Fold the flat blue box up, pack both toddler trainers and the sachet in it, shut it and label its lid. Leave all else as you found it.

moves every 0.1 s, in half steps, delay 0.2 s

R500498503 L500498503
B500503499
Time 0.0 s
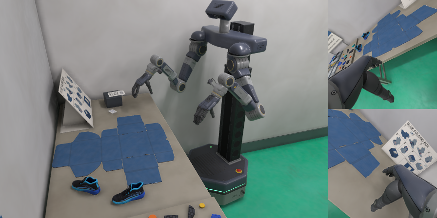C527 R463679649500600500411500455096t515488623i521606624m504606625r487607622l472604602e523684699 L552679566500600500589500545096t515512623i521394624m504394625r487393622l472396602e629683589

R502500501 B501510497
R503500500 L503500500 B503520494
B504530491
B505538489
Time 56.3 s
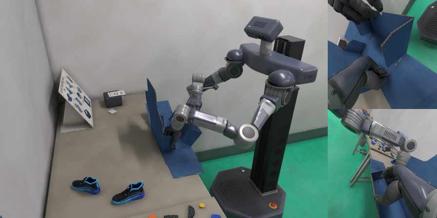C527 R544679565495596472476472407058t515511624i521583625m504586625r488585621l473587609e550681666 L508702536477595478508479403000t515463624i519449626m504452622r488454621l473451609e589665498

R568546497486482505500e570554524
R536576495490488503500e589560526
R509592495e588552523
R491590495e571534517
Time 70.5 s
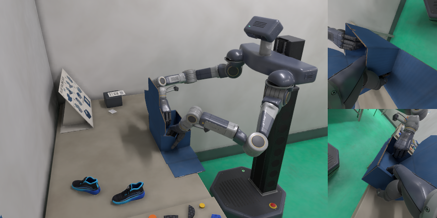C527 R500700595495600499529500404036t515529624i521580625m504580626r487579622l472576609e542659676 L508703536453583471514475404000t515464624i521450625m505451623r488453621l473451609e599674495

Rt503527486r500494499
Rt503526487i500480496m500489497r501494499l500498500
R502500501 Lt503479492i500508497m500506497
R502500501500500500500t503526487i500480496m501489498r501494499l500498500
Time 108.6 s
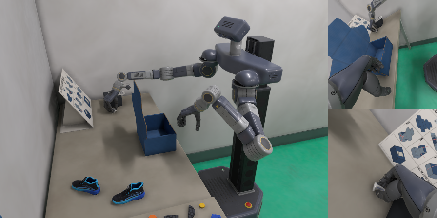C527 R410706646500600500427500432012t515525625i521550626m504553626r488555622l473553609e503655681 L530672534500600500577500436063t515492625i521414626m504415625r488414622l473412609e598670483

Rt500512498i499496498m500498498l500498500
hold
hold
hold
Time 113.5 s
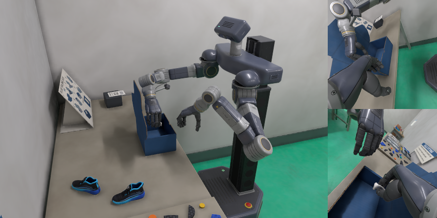C527 R489676544503599489527489404005t516529625i521548625m504550626r488548622l473549609e495647646 L530672534500600500577500436063t515492625i521414626m504415625r488414622l473412609e598670482

R512572504e508542509
R512574504e511542509
R511570506e511538509
R506552505
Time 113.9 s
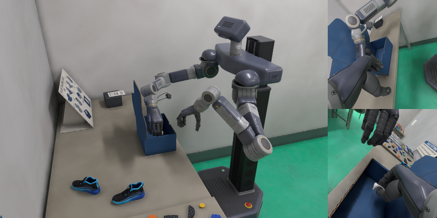C527 R491691545503599489527488404005t516529625i521548625m504550626r488548622l473549609e497656649 L530672534500600500577500436063t515492625i521414626m504415625r488414622l473412609e598670482

R503532502
R502516501
R502510501
hold
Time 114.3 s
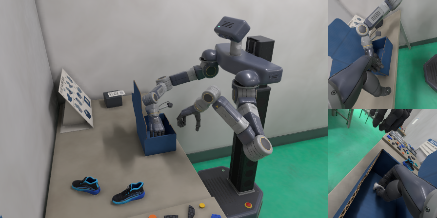C527 R492703545503599489527488404005t516529625i521548625m504550626r488548622l473549609e499662650 L530672534500600500577500436063t515492625i521414626m504415625r488414622l473412609e598670483

hold
hold
hold
R500498503
R499496504
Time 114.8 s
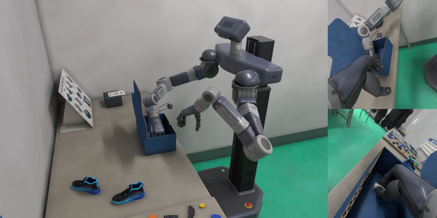C527 R492705545503599489527488404005t516529624i521548625m504550626r488548622l473549609e499663650 L530672534500600500577500436063t515492625i521414626m504415625r488414622l473412609e598670483

hold
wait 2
R502498504t500506498i500499499m500500499r499502500l499503501 L503498500t500495500i500504500m500505500r500505500l500506500
R501498506t499498500i501511502m499512501r498514502l497512502 L504498498
R499498507t499489500i500523502m499525501r499525501l498524502 Lt500495500i500504500m500505500
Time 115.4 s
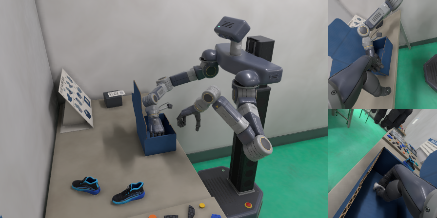C527 R492704545503599489527488404005t516529625i521548625m504550626r488548622l473549609e499663650 L530672534500600500577500436063t515492625i521414626m504415625r488414622l473412609e598670483

R501496506t499486500i499524500m500526499r499527500l500525500 Lt500499500i500501500m501500500r500503500
R501496506t500486499i499520498r501518499 Lt500495500i500503500m500501500
R499496507t500493499i500513498r501510499 Lt500498500
R501496508t500498500i500506500r501504499l501506499 Lt500495500i500503500m500502500
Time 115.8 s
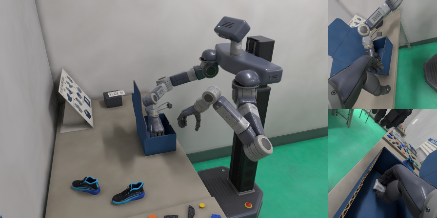C527 R492704546503599488527488404034t515521625i521568627m503572627r486570623l470570611e499663651 L531672533500600500577500436053t515487625i521418626m504420625r488419622l473418609e598670483

R502496507i500502500l501505499 Lt500501500i500501500m500501500
R501496506
R499490507
R498454509
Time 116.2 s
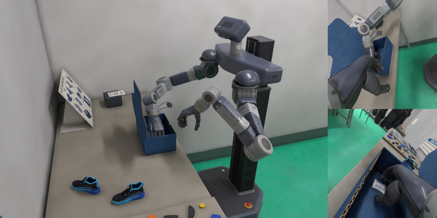C527 R492704547503599488527488404051t515514624i521580625m504580625r487579622l472580610e499663652 L531672533500600500577500436048t515484625i521421626m504421625r488420622l473418609e598670483

R498416509e486456505
R501400508e485444503
R501400511e488444503
R501406521500502500500
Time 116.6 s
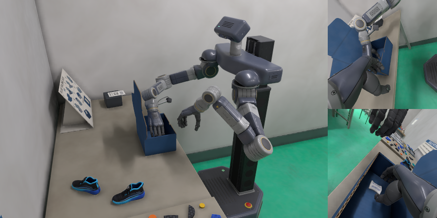C527 R491697548503599488527488404051t515514624i521579625m504580625r487580622l473582609e497658653 L531672533500600500577500436050t515486625i521421626m504421625r488420622l473418609e598670483

R505418536501506498500
R511450564503514500500
R516484591503520500500e511494590
R517498602504522498500e519500599
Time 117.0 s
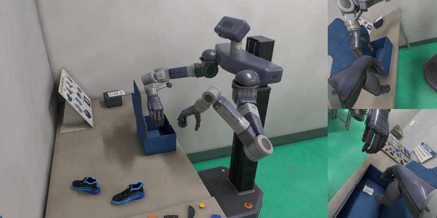C527 R491674553503599489525488404051t515514624i521579625m504580625r487580622l473582609e495647656 L531672533500600500577500436050t515486625i521421626m504421625r488420622l473418609e598670483

R518500600506520499500e526500594
R519500599506520499500e532502589 L502498501
R517500599506522499500e542502593
R517500599506522499500e548502588
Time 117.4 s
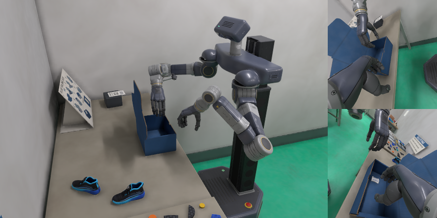C527 R495671574501600491509491401051t515514624i521579625m504580625r487580622l473582609e499646677 L531672534500600500577500436050t515486625i521421626m504421625r488420622l473418609e598670483

R518498598506520499500e555504586
R518498598504520498500e563506579
R517500599506522499500e571508578
R517500599506522499500e579510574
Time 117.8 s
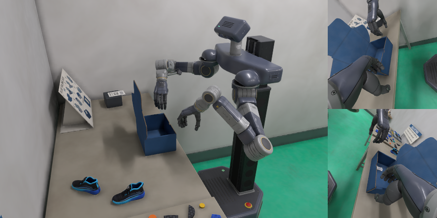C527 R498671596500600494492495400051t515514624i521579625m504580625r487580622l473582609e510647697 L531672534500600500577500436050t515486625i521421626m504421625r488420622l473418609e598670483

R518498598506520499500e584510565
R518500598506520499500e590512557
R516500591506520499500e589514549
R511500554503512500500e554508525
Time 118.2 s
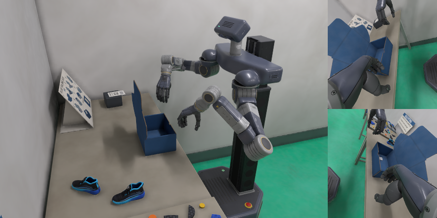C527 R502671618500600498476498403051t515514624i521579625m504580625r487580622l473582609e528650713 L531672534500600500577500436050t515486625i521421626m504421625r488420622l473418609e598670483

R505498516
hold
hold
hold
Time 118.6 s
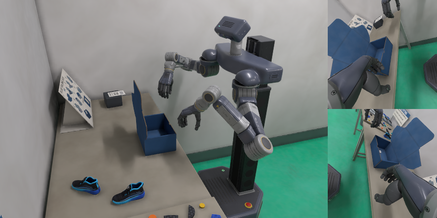C527 R504671631499600499466499406051t515514624i521579625m504580625r487580622l473582609e542652720 L531672534500600500577500436050t515486625i521421626m504421625r488420622l473418609e598670483

hold
R502500501 L504498501
L508496503
L506496505
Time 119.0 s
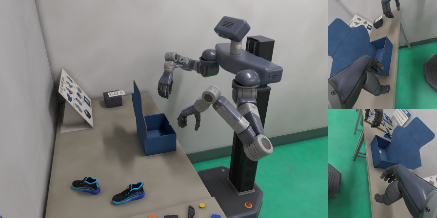C527 R504671630500600500467500406051t515514624i521579625m504580625r487580622l473582609e541651720 L531672534500600500577500436050t515486625i521421626m504421625r488420622l473418609e598670483

hold
hold
R503500500
B499504496
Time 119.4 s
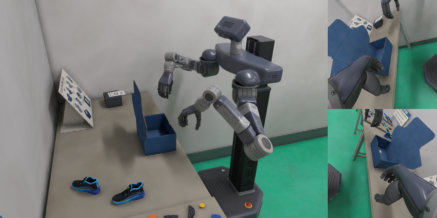C527 R504672630500600500467500406051t515514624i521579625m504580625r487580622l473582609e541652720 L531671534500600500577500436050t515486625i521421626m504421625r488420622l473418609e598669483

L503498500 B498512486
B497522474
B495532463
B494541453
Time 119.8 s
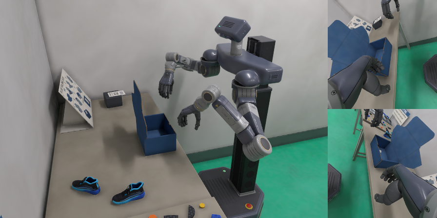C527 R506672631500600499464499407051t515514624i521579625m504580625r487580622l473582609e544652719 L530671534500600499575500434050t515486625i521421626m504421625r488420622l473418609e597669481

B494549444
B494555437
B493559431
B493563427
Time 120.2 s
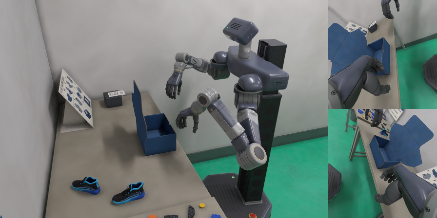C527 R517672628499600500452499412051t515514624i521579625m504580625r487580622l473582609e567652709 L528671528500600500566500425050t515486625i521421626m504421625r488420622l473418609e586670466

B493565425
B493566424
B493565425
B493563428
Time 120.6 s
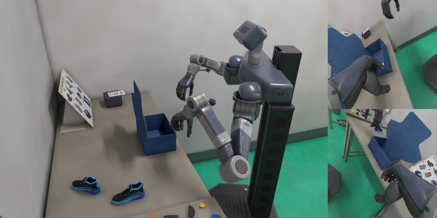C527 R535672619499600500432500427051t515514624i521579625m504580625r487580622l473582609e600652689 L521671520500600500545500411050t515486625i521421626m504421625r488420622l473418609e564669447

B493558432
B494552439
B495546447
B495538456
